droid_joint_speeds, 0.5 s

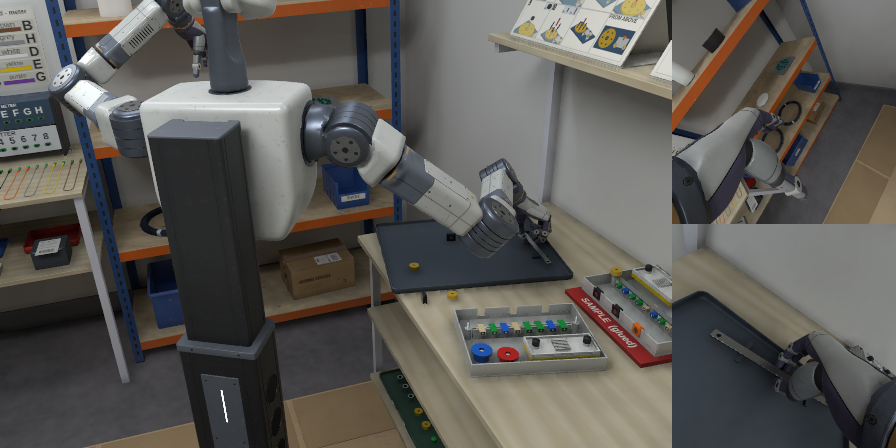R joints 13 49 -11 81 15 -78 74, 510 -589 21, 0 0 -100, 35 -94 0, 13, tips 15 33 125, 24 62 126, 6 61 126, -10 40 66, -21 39 60. L joints 96 57 -58 103 75 -98 40, 551 297 464, 0 0 -100, -100 0 0, 96, tips 15 12 123, 21 -106 124, 4 -106 125, -13 -107 122, -28 -104 102. Torso joints 766. Base. Camera -1025 -497 814, 86 25 -44, 25 -97 -6

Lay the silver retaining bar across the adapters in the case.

[0.00, 0.01, 0.00, 0.01, 0.01, -0.01, 0.00, 1.00, 0.003, 0.031, -0.012, -0.003, -0.012, -0.005, -0.002, -0.013, -0.007, 0.000, 0.000, -0.007, 0.001, 0.001, -0.005, 0.00, 0.00, 0.00, 0.00, 0.00, 0.00, 0.00, 0.00, 0.000, 0.000, 0.000, 0.000, 0.000, 0.000, 0.000, 0.000, 0.000, 0.000, 0.000, 0.000, 0.000, 0.000, 0.000, 0.000, 0.000, 0.000, 0.000]
